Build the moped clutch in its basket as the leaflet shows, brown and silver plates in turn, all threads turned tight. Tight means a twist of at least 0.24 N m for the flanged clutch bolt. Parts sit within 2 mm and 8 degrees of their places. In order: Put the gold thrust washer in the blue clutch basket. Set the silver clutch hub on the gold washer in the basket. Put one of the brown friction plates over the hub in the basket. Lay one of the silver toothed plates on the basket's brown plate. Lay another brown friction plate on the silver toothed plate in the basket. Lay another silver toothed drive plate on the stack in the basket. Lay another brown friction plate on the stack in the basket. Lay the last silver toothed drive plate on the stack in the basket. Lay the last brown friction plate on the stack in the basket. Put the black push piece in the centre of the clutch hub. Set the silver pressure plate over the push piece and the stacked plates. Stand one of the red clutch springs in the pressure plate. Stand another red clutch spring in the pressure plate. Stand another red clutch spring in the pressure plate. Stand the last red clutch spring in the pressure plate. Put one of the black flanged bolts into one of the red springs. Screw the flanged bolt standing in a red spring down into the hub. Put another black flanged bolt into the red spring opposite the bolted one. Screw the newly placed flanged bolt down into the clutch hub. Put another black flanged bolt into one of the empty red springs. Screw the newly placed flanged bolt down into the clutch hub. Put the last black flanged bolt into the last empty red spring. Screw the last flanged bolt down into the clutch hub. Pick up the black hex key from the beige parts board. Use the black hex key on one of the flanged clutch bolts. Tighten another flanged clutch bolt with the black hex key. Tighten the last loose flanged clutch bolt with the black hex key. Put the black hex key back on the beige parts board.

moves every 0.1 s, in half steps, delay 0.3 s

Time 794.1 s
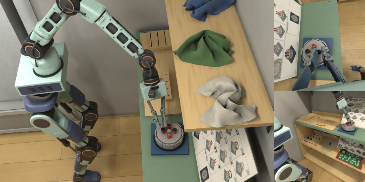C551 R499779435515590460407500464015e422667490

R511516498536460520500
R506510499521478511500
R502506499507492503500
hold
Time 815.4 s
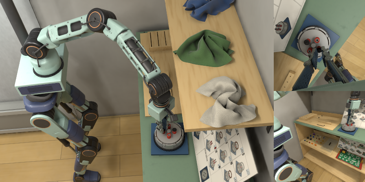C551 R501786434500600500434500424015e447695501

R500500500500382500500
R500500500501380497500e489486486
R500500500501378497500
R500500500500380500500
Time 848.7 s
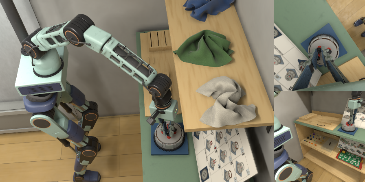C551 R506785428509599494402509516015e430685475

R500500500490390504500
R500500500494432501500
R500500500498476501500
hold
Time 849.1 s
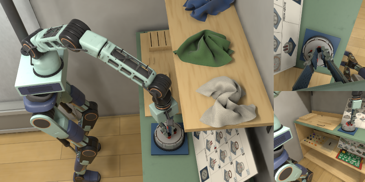C551 R506786427509599494425503434015e427685469

hold
R500502500
R500504500500502500485
hold
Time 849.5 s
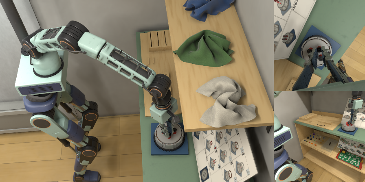C551 R506786427509599495432502427015e427686469

hold
R500500500
hold
hold
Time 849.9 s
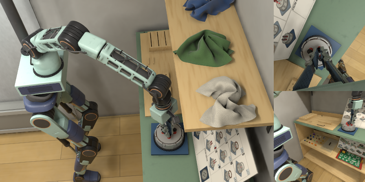C551 R506786428509599495432502427008e427686469

R500502500500508500500
R500502500503548498500
R500502500507594496500e516494525
R500502500508614495500
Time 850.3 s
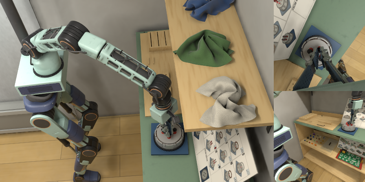C551 R506786428509599494430502429008e427686469

R501502502510618494500
R501502502510620494500
R501502502510620494500
R501502502510618494500
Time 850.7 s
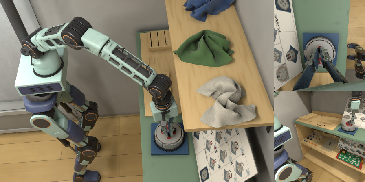C551 R506786427509599494400509499008e430685474

R501502502512618493500
R500504500512618493500
R500504500510618494500
R498504501510620494500
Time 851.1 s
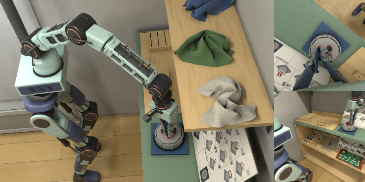C551 R506786428509599494438510578008e433685479

R498504501511618495500
R498504501511618495500
R499504503511620495500
R499504503510618494500e518510529
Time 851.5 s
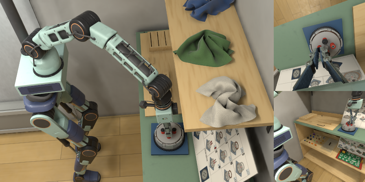C551 R506786427509599494521504598008e436686484

R499504503510620494500
R499504503511618495500
R499504503513618494500
R499504503512618493500
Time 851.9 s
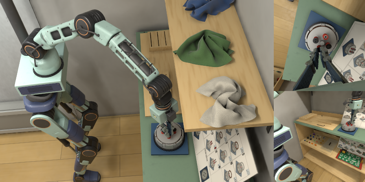C551 R506786427509599493590495544008e440688489

R500504504510618494500
R500504504510618494500
R502504503512620493500
R501504502512618493500
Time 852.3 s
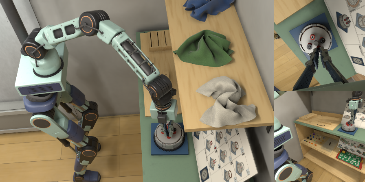C551 R506786427508599494590490458008e443690493

R501504502510618494500
R501504502510618494500
R501504502510618494500e516520521
R501504502510620494500
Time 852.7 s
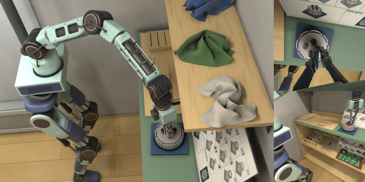C551 R506786428509599494523492403008e446693497

R501504502511612495500
R500504500507568496500
R500504500503524498500
hold
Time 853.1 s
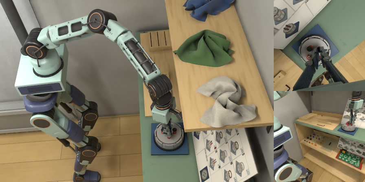C551 R506786428509599494440500420008e448697500

hold
R500504500500498500510
R500504500500498500507
hold
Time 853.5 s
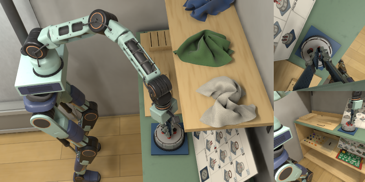C551 R506786428509599494432502427007e449697501

hold
R499502498500492500500
R499500498497450502500
R500498500492406505500
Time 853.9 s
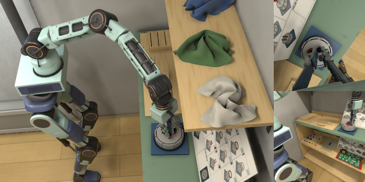C551 R507786428509599494432502427014e449697501

R500498500490386506500
R501498502490382506500e490488488
R500498500490380506500
R500500500490380506500
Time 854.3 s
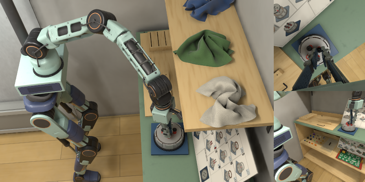C551 R506786428509599494483496402015e447695498

R500500500490382506500
R499500498490382506500
R500500500492382505500
R500498500492380505500
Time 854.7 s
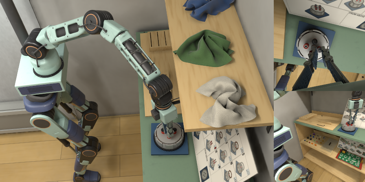C551 R506786428508599494567490426015e444692495

R500500500490382506500
R500500500489382505500e490490485
R500500500492380505500
R500500500490382506500
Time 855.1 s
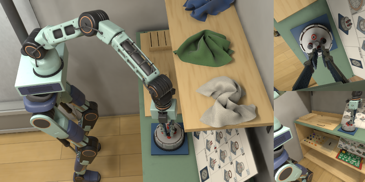C551 R506786428508599494599492506015e441689491

R500500500490382506500
R500500500490382506500
R500500500490382506500
R500500500490382506500
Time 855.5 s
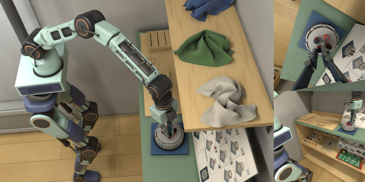C551 R506786428509599494558500582015e438687487

R500500500492382505500
R500500500492380505500
R500500500490380506500
R500500500489382505500
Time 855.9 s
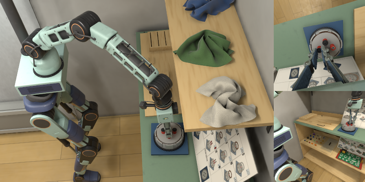C551 R506786428509599494473508596015e435685481

R500500500489382505500
R499500498490380506500
R500500500490380506500e490502480
R500502500490382506500
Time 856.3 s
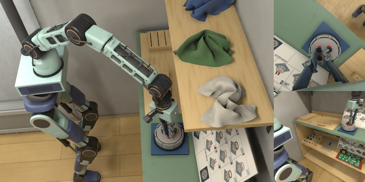C551 R506786428509599494408511538015e431685476

R501500502490384506500
R500500500492390505500
R499500498495430503500
R500500500498474501500
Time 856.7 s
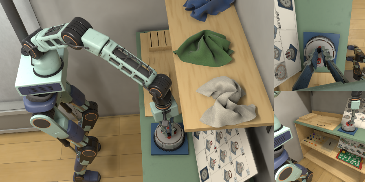C551 R506786428509599494413504451015e429685472

hold
hold
R500502500
R500502500500502500485
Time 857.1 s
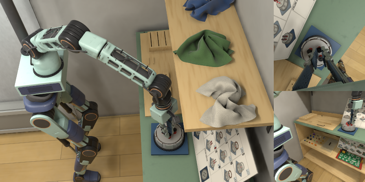C551 R506786428509599494432502426015e427686470

hold
hold
hold
hold
hold
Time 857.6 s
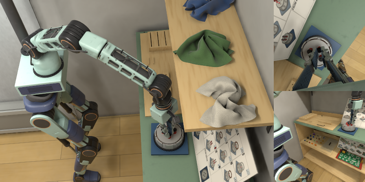C551 R506786428509599494432502427009e427686470

R500500500502508499500
R500500500505546497500
R500500500507588496500
R500500500508608495500
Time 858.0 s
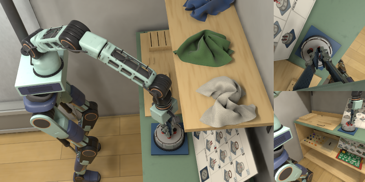C551 R506786428509599494431502428008e427686470

R501500502510614494500
R501500502510614494500
R500502500510612494500
R500502500510614494500
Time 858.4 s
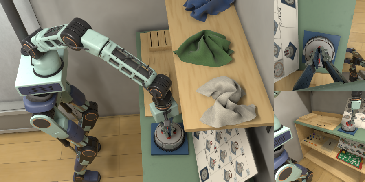C551 R506786427509599494402508484008e430685474

R500502500510614494500
R500502500510612494500
R500502500510614494500
R498502501510612494500
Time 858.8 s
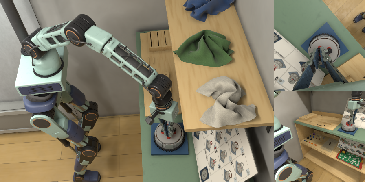C551 R506786428509599494424511564008e433685478

R498502501510614496500
R498502501511612495500e520508528
R498502501510612494500
R499502503508614495500
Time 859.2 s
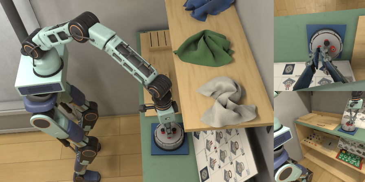C551 R506786427509599494499506600008e436686483

R499502503510612496500
R499502503511612495500
R499502503510612494500
R499502503510612494500
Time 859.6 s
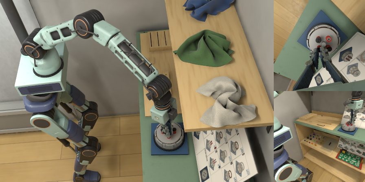C551 R506786427509599494574498567008e440687489

R499504503510612494500
R501502502510612494500
R502502503510612494500
R502502503510614494500
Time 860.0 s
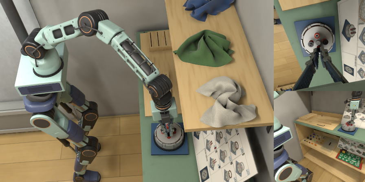C551 R506786427509599494599491489008e442690493

R501502502510612494500
R501502502510612494500
R501502502510612494500
R501502502510614494500e513518520
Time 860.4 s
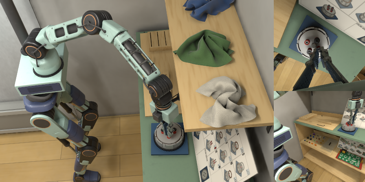C551 R506786428508599494556490418008e445693496

R501502502508606495500
R499502503505566497500
R498502501502522499500
R500502500502504499500
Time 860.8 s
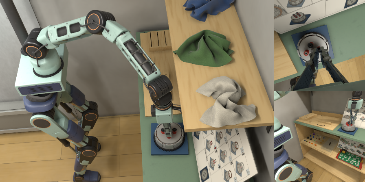C551 R506786428509599494475497403008e448696499

hold
R500502500500500500510
R498502501500500500507
hold
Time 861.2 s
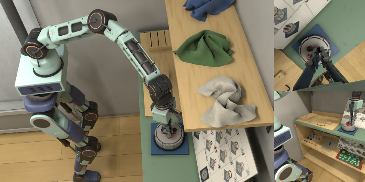C551 R506786428509599494457498410007e448696500

hold
hold
hold
R503484505502494496500
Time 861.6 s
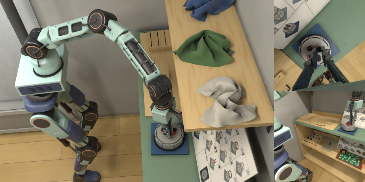C551 R506787428509599494457498410015e448696500

R506470517504488491500
R513470546508480479500
R524482579510472468506
R533492605512470462500
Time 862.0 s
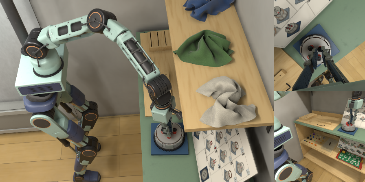C551 R507784429512599496461501408015e446693501

R538502620511470460500
R540510624507474462500e464452522
R540514624506476465500e474466519
R541518625504480469500
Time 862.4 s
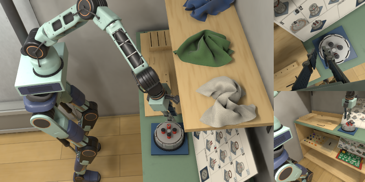C551 R514782450538592508484515402021e438678506

R539520622502482473500
R537520623500484477500
R540518624497484481500
R540516628496486486500e508508542
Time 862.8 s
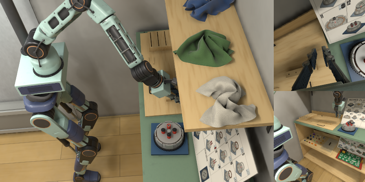C551 R524786477557581517503518402021e434672510

R541514625494488490500e509512551
R539512626493488493500e509512556
R539508626491488494500
R541506625489490497500
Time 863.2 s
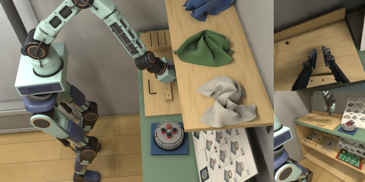C551 R533789504563575520515514402021e435674518

R540504628488490503500
R542498623488492503500e503526569
R542500608488492503500e504538582
R537506578492494503500
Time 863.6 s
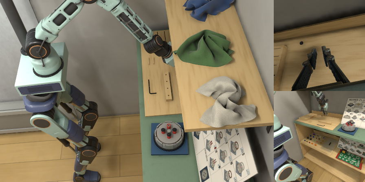C551 R543791532562576520524506403021e437677531

R530514547496496500500
R516510518
R506502506
hold
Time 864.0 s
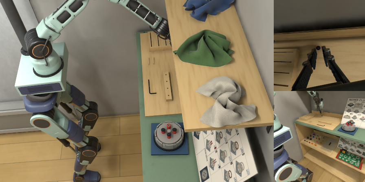C551 R551792549560578518528500404021e439685545

hold
hold
hold
R511516503500498500500
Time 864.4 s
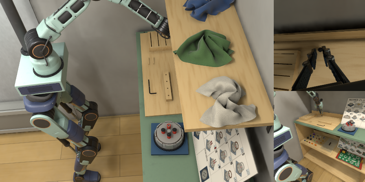C551 R552792550560578518528500404021e439686545

R522532505
R524538508500498500500
R520528509
R512514504
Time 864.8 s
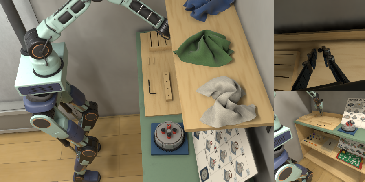C551 R554796550560578518529500404021e441690545

hold
R500500500
hold
R500500500500500500479
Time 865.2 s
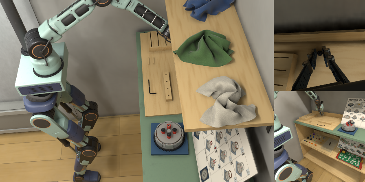C551 R557800551560578519530500405021e444694545

hold
hold
hold
hold
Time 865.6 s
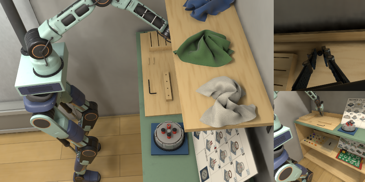C551 R557800552560578519530500405014e444694545

hold
hold
hold
R497486495491490496500
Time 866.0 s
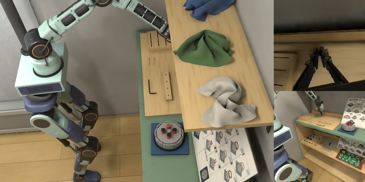C551 R557800552560578519530500405009e444694545

R493474488477476493500
R475468468457458492500
R459472446440440488500
R447472427430428487500
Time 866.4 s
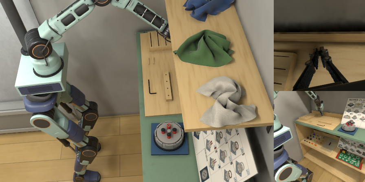C551 R556797550560578517537492408009e443692545

R443470413424424489500
R444470410422424492500
R444470407422424497500
R444470403423424501500
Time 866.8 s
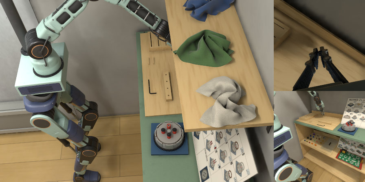C551 R546790536561579507572449452009e436678536

R445468402422424504500
R451468403423424508500
R454468404421424514500
R455468403423426520500
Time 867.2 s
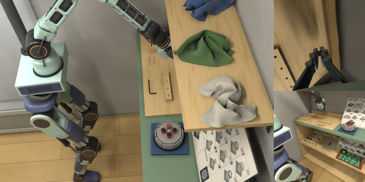C551 R533783516560580495577444530009e428667528

R457468402425424523500
R463470403427426527500
R464470402428426531500
R466474405431426536500
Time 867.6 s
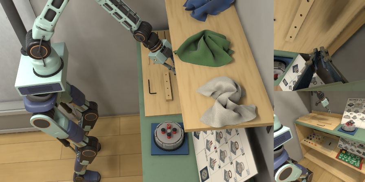C551 R523776496555581482546488588009e421661527

R469476406434426541500
R475482407436428545500
R478486412440428547500
R481492413441428553500
